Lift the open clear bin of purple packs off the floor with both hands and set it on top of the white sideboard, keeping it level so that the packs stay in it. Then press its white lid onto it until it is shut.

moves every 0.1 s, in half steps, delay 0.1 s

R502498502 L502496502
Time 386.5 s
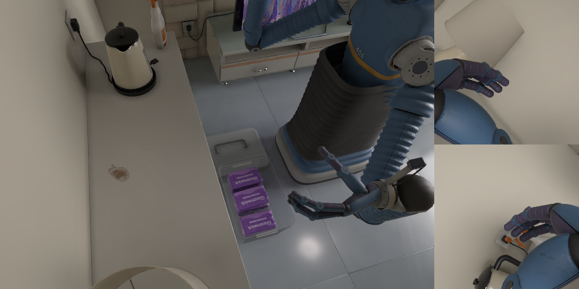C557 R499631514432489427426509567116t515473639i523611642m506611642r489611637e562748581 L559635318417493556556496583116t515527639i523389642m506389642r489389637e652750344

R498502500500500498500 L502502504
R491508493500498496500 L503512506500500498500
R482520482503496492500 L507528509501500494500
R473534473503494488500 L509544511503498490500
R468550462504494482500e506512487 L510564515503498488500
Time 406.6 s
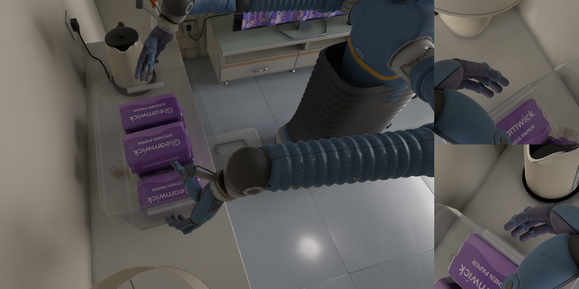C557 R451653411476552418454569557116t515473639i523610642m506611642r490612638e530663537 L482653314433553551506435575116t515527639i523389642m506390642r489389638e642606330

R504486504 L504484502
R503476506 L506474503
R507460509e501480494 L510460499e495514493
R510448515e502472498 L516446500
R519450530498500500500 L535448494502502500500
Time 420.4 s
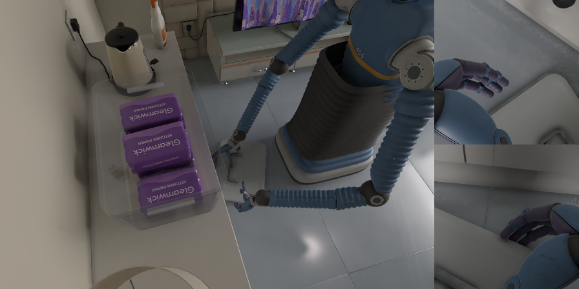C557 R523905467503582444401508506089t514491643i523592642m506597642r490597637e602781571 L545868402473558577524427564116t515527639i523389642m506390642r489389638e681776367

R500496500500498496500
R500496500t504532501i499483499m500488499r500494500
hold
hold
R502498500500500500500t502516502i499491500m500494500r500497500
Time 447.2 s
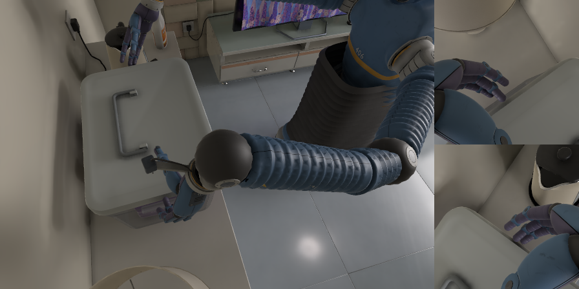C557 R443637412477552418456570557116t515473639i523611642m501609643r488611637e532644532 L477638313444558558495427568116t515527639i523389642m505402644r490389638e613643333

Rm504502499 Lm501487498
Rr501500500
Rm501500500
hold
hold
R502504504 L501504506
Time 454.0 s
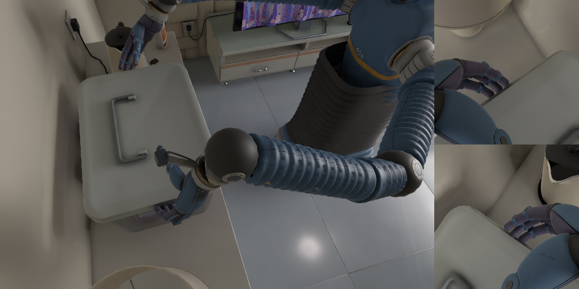C557 R444639406471550418450565557116t515473639i523611642m507609642r490609638e532646531 L477640315438557555500431572116t515527639i523389642m506389642r490389638e618649328

Rr498496501 Lm500520501
R508502487m498486502r498497501 L494494515r499502500
R505502493 L497496510
R502502502m497487502r497498501 L500496502
R501500512492498497500r498500501e497512506 L503496492m499519502
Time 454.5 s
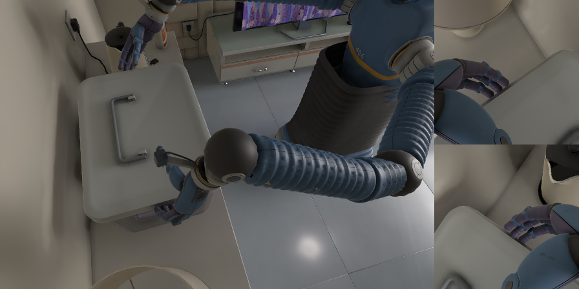C557 R443639406471550418450565557116t515473639i523611642m507607642r490608638e532646532 L477640314438557555500431572116t515527639i523389642m507391642r489390637e618648328

R498498518m498491501r498502500e497510508 L504494486r500499500
R498494520m498495501r500503499e497510506 L506490487m499511501
R498490518496498496500m500498500r501503499 L505486489504502498500m500504500r501498500
R497476512499500492500m501506499r502503499 L503476494503500494500
R496466504501500490500m502510498 L498468500503500490500m500486499
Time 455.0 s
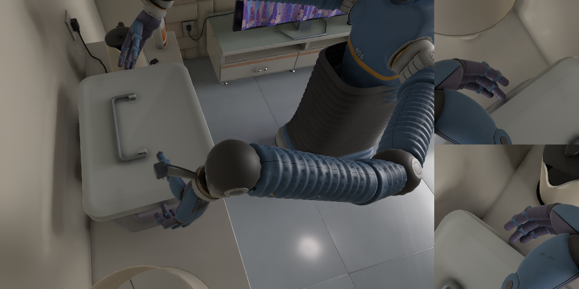C557 R442638410474549417452568555116t515473639i523611642m504600644r489611638e531645535 L477638310440556557500428570115t515527639i523389642m506406644r490389638e617646330

R498460498503500488500m501510498 L496460504503500488500m500484499
R499460492503500490500m501507499 L492460513503500488500
R507470479503500494500 L493468527m500494499e466468536
R512484469 L491482539e480490518
R514494463 L491494541e487504509
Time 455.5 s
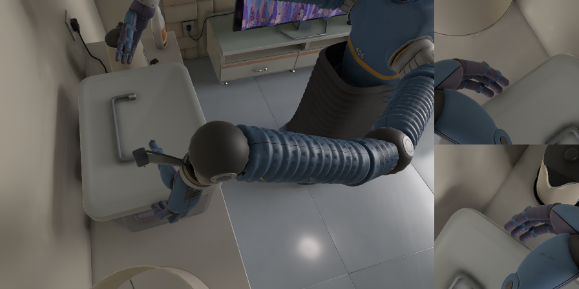C557 R442630406478552418457570557116t515473639i523611642m506611642r490612638e534638525 L475631314444558559495427568116t515527639i523389642m506390642r490389638e610638337

R512508467 L492508537
R509514477 L493512527
R507512489 L498512520
R506514499 L503512510
R504514502 L501514506
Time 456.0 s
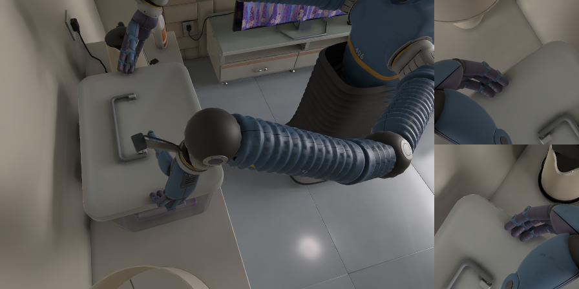C557 R444634399477552418457570557116t515473639i523611642m506611642r490611637e536639519 L473634320444559558495427569116t515527639i523389642m506389642r492391638e610640336

R500516502 L499518506r497496500
R498518500r497503500 L497524506r496494500
R498522498r496505500 L495528505m499497500r495493499
R498524496r496508500 L493530505r495490499
R499524494r495510499e499516494 L493532507m498493500r494488499
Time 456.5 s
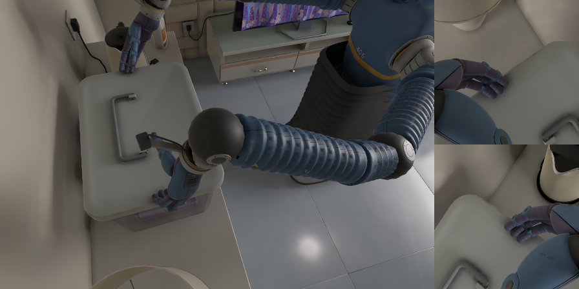C557 R445636401476554419456568558116t515473639i523611642m508608642r495604638e535641520 L474635320444560556495429571116t515527639i523389642m508395642r494397638e610642335

R497524494m498503500r491512499e498514496 L491532507m498490500r494486499
Rm497504500r490514499 Lm497489500r490485498
Rm496506500r488515498 Lm496487500r489483498
Rr488517498 Lm496485499r488479497
Rm496507500r487519498 Lm496483499r488479497
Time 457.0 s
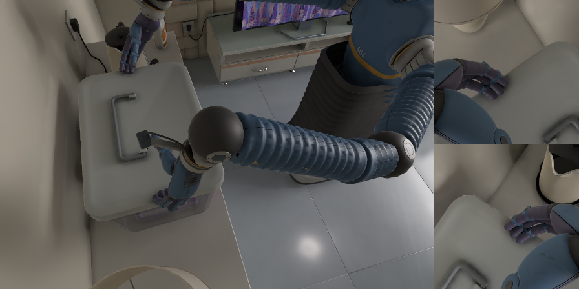C557 R445636401476554420455567559116t515473639i523611642m508607642r495603638e536640520 L474636320444562555495431572116t515527639i523390642m507396642r494398638e610642336

Rm496508500r486520497 L491528505m496482499r489478496
R497516494m496509499r485522497 L493524505m496481499r488476496
R497512494m496509499r487523496 L493518505m496480498r487475495
R499508494m497509499r486524495 L493512505m496479498r486474495
R498504496m498508499r485525494 L496506504m497480498r486473494
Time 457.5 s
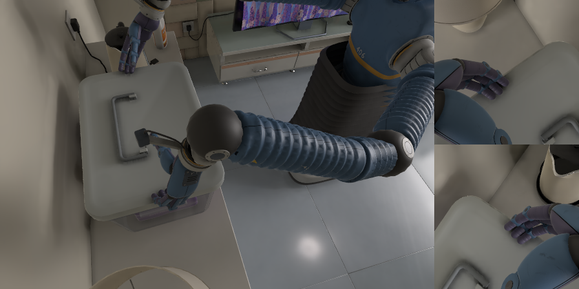C557 R445635400476554420455567559116t515473639i523611642m505610642r492605638e536639519 L474635321444561556495430572116t515527639i523390642m505392642r491394638e610641336

R498500498m499507499r485525494 L498504502r486474494
R498500498r485524494 L498504500m500484497
R498504498m501501500 L496506496r489477493
R495508495m502495500r489522493 L497510494m501489497
R493510495m503494500r490520493 L495514491m502492498r491479492
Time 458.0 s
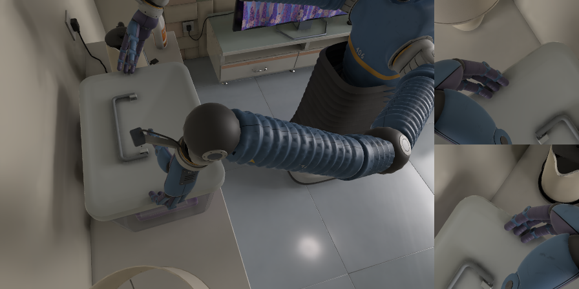C557 R444633399477554419456568558116t515473639i523611642m504617642r486612638e537638518 L473632321444560557495428570116t515527639i523390642m502382642r485388638e608639338

R493512493r491520494 L495516489m503494498
R493516493m501498501r494519494 L493516489m503495499
R493518493r496518494 L493518491m503497499r495479492
R493518493r497517495 L495518493m502499500r497478492
Rr498517495 L497520494m502501500r499478492
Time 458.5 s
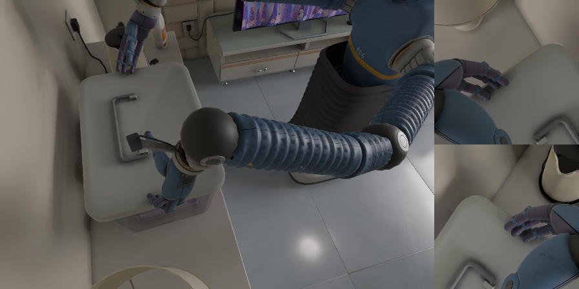C557 R444633398477554419457568559116t515473639i523611642m506611642r484615637e538636514 L472633319444559558494428569116t515527639i523390642m506382641r482389638e606638340

Rr496515496 Lm501502500r500477493
R494516497r497513496 Lm499507501r500487497
Rr497512497 Lm499507501r501487497
Rr498512497 Lr502488497
R496512498r499511497 L498508500r503489498
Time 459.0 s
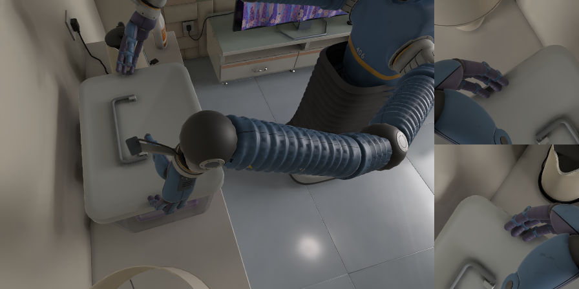C557 R443633398477555420457568559116t515473639i523611642m506611642r485616636e538636513 L472634318444560558493428569116t515527639i523390642m506388642r483386636e606638340

R496506500r500511498 L500502502r504489498
R502492502r500510498 L504490502r505489498
R513472508r501509498 L516470504r506491498
R528454517r502506499 L533452508r507495498
R551438528r503495501e492486537 L557438515r503506501e533488474
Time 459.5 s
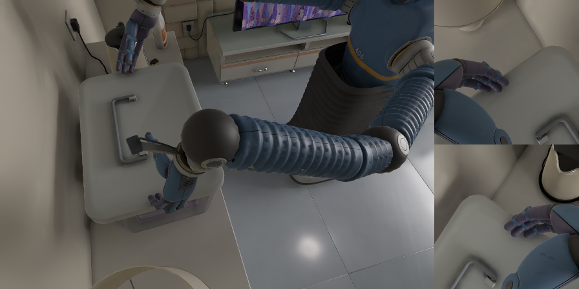C557 R445629398477553419457570558116t515473639i523611642m506611642r486625635e537635517 L475629318444559558494427568116t515527639i523390642m506389642r491376635e609637337

R569440532r503489503e492492547 L574438521r499511502
R580456538r502489502e488502555 L586454518r497510502
R586474536r501493501 L590474519
R590488537 L596490521r499502501
R596490537 L600488524
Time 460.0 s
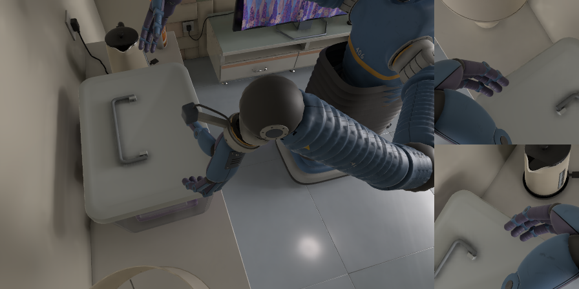C557 R465618406476552418457570557116t515473639i523611642m506611642r489612637e534634531 L495618323443559558495427568116t515527639i523390642m506389642r490387637e623638327

R600488542e490514553 L606486524e574524452
R598488542e493510545 L602486524
R588488536e496508536 L592488521
R569496528e497510526 L573494517
R546494519 L549492512
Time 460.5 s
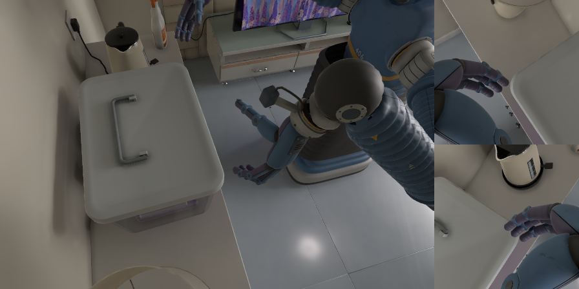C557 R489615416476552418456570557116t515473639i523611642m506611642r489612637e532636546 L521615329443558558495427568116t515527639i523390642m506389642r489388638e644645315

R527502511 L529500507
R509502505
L502498504
R502496504
hold
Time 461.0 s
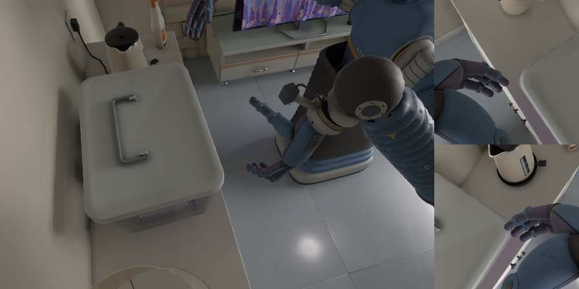C557 R494615418477552418457570557116t515473639i523611642m506611642r489612637e532636549 L526615329444558558495427568116t515527639i523390642m506389642r489388638e650645313

hold
R502498502 L502496502
R502496502 L502494502
R502494502 L502492502
R504494502
L502496504
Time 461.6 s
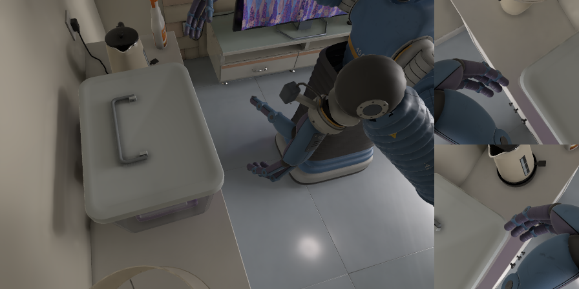C557 R494614418477552418457570557116t515473639i523611642m506611642r489612637e532636549 L526615329444558558495427568116t515527639i523390642m506389642r489388638e649645313

hold
hold
hold
hold
hold
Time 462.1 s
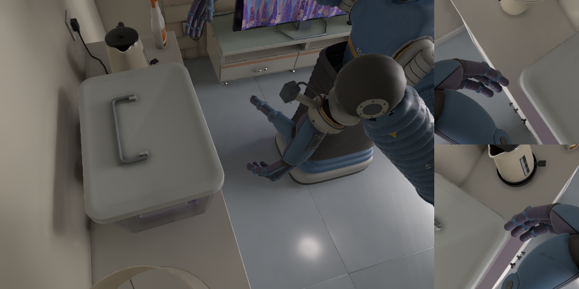C557 R494614418477552418457570557116t515473639i523611642m506611642r489612637e532636549 L526615330444558558495427568116t515527639i523390642m506389642r489388638e649645313

hold
hold
hold
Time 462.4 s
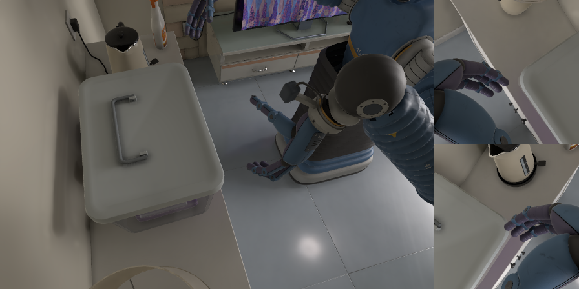C557 R494614418477552418457570557116t515473639i523611642m506611642r489612637e532636549 L526615330444558558495427568116t515527639i523390642m506389642r489388638e649645313

hold
hold
hold
hold
hold
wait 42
done
